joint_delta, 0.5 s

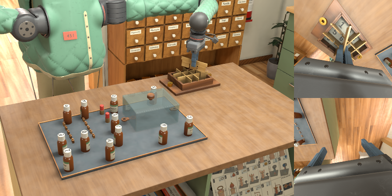R joints -1 111 10 106 112 -93 19, 598 -619 284, 0 0 -100, 0 -100 0, 110. L joints 94 80 -87 130 95 -94 -103, 558 407 105, 1 -1 -100, 45 -89 2, 3. Torso joints 529. Base. Camera 1794 -727 861, -71 50 -50, 56 83 4

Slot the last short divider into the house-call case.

L494505506496500495387497
